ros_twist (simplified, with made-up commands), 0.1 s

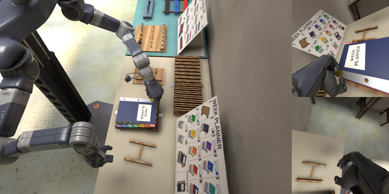R 444 -365 186, 20 54 -82, -28 -77 -57, 29, tips 14 25 124, 23 68 126, 7 69 125, -10 40 66, -22 39 59. L 543 -8 88, 0 0 -100, -77 64 0, 15, tips 17 -26 106, 17 -68 107, 7 -43 74, -10 -41 64, -21 -39 59. Base. Camera 694 -528 956, -19 52 -84, 96 28 -5

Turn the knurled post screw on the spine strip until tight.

right_twist: {linear: {x: 0.000, y: 0.000, z: 0.000}, angular: {x: 0.00, y: 0.00, z: 0.00}}
right_gripper: {position: 0.029}
right_thumb: {thumb_x: 0.000, thumb_y: 0.000, thumb_z: 0.000}
right_index: {index_x: 0.000, index_y: 0.000, index_z: 0.000}
right_middle: {middle_x: 0.000, middle_y: 0.000, middle_z: 0.000}
right_ring: {ring_x: 0.000, ring_y: 0.000, ring_z: 0.000}
right_little: {little_x: 0.000, little_y: 0.000, little_z: 0.000}
left_twist: {linear: {x: -0.006, y: 0.001, z: 0.006}, angular: {x: -0.01, y: 0.00, z: 1.81}}
left_gripper: {position: 0.015}
left_thumb: {thumb_x: 0.000, thumb_y: 0.000, thumb_z: 0.000}
left_index: {index_x: 0.000, index_y: 0.000, index_z: 0.000}
left_middle: {middle_x: 0.000, middle_y: 0.000, middle_z: 0.000}
left_ring: {ring_x: 0.000, ring_y: 0.000, ring_z: 0.000}
left_little: {little_x: 0.000, little_y: 0.000, little_z: 0.000}
cmd_vel: {linear: {x: 0.000, y: 0.000}, angular: {z: 0.00}}
